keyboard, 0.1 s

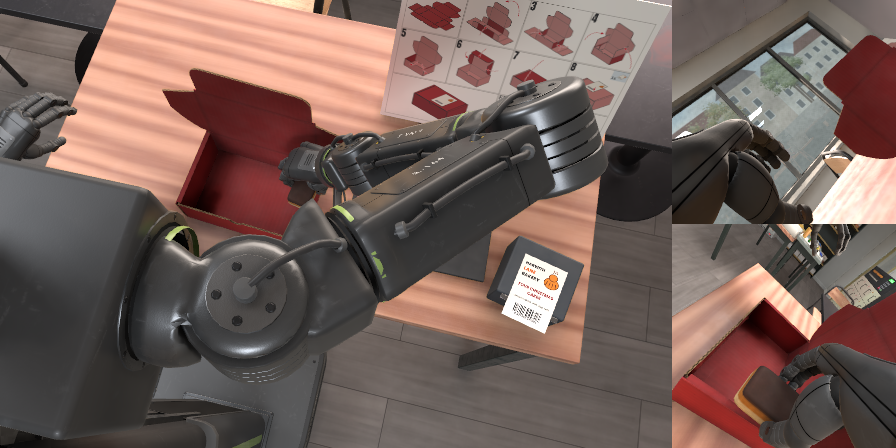R -57 885 346, 3 100 6, -92 0 40, 36, tips 13 16 104, 20 64 106, 5 64 105, -8 35 47, -18 34 43. L -438 798 413, 39 70 59, -47 71 -53, 48, tips 13 -9 104, 17 -69 106, 3 -70 105, -10 -70 102, -23 -72 92. Base. Camera 1812, -1 95 30, 100 1 0

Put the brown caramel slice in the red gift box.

R> a7 f2 w5 x15 L> x1
